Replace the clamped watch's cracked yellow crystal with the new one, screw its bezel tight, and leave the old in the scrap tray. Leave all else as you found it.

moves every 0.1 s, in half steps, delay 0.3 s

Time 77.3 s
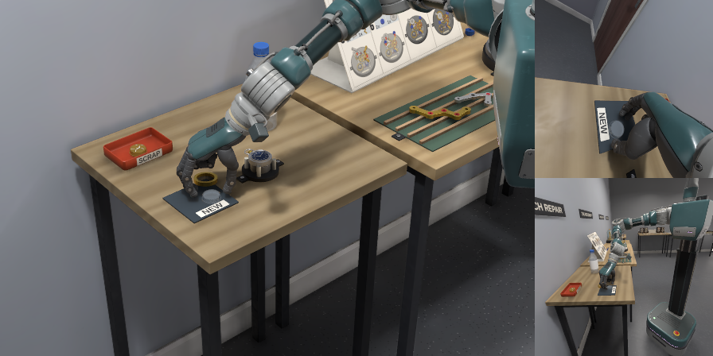C534 R475728586497600500400497494044t515517624i523577626m506576625r490540566l478539559e559650639

R501512498
R502498499t501501500
R504498499
hold
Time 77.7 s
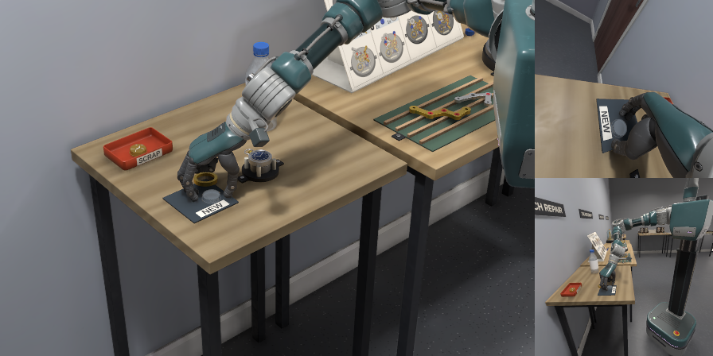C534 R475730586497600500400497494045t514516624i523577626m506576625r490540566l478539559e559651639

hold
hold
hold
Rt500504501i500495500m500496500
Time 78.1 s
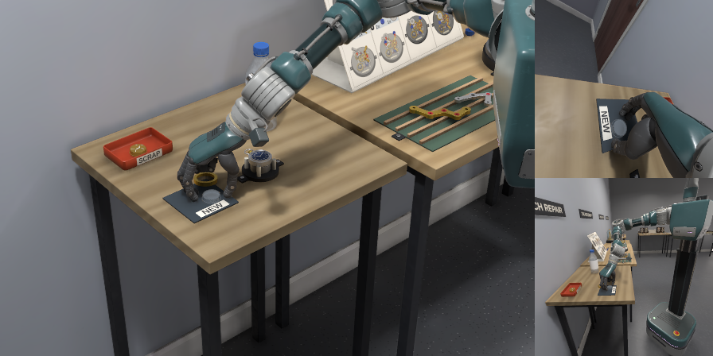C534 R476730586498600500400498494044t515517624i523577626m506576625r490540566l478539559e559651639

Rt500509500i500490500m500490500
R501500498t500512500i500487500m500488500
Rt500510500i500493500m500495500
Rt500499500m500498500
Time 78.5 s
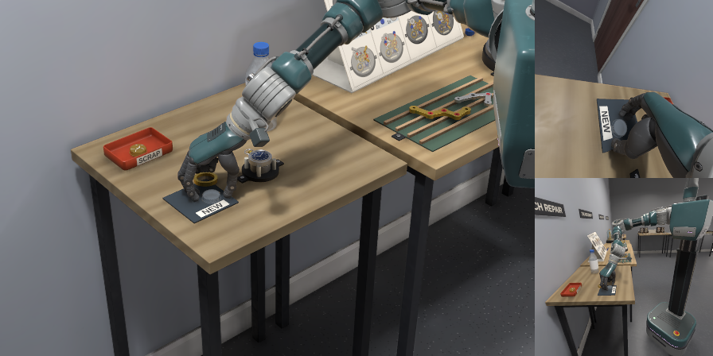C534 R476729586498600500400498494040t515518625i523574626m506574625r490540566l478539559e559651639

Rt501504499i500497499m500498499r500500499
Rt501509497i499494498m500496498r500500497l501500498
Rt501513497i499494498m500495498
Rr500500497l501500497
Ri499493498m500495498r500500497
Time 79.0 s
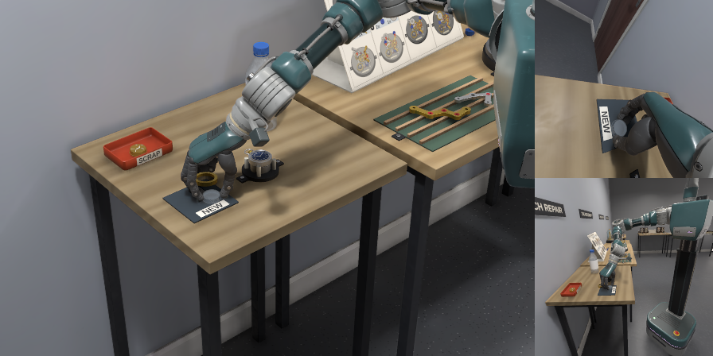C534 R476729586498600500400498494028t515524625i524567626m506567626r490540566l478539559e559651639

Rr500500497l500500498
Rt502512497r500500497l500500498
hold
Rm499495499r500501497l500501498
hold
